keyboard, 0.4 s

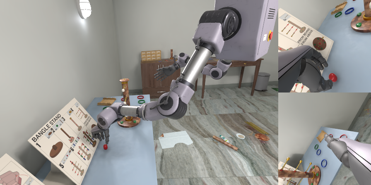R 165 341 1267, -63 24 -74, -61 44 66, 27, tips 56 104 74, 30 139 102, 5 154 102, -20 144 98, -44 123 85. L -242 558 723, 0 100 0, 68 0 -73, 36, tips 15 -21 124, 23 -72 125, 5 -73 125, -11 -40 67, -27 -37 60. Base. Camera 1380, -3 36 93, 100 7 0

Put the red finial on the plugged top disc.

R> index 0 1 0 L> d1 f26
